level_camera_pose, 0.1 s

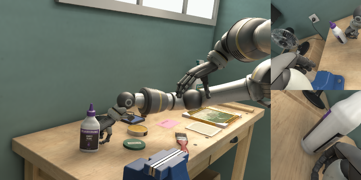R -93 476 1029, 0 100 0, -89 0 -45, 0, tips 15 33 90, 16 43 92, 5 36 57, -8 34 52, -18 33 47. L 204 195 846, 0 100 0, 99 0 12, 81, tips 13 10 103, 18 -89 104, 3 -90 105, -11 -90 102, -24 -88 86. Camera 480, 2 23 97, 100 -9 0
R477619507500600500411500455000t500500500i500500500m500500500r500500500l500500500 L551549462500600500599500512081t500500500i500500500m500500500r500500500l500500500

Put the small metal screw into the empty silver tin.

R477614508t501503499i500497498m500500498r500500499l500500498
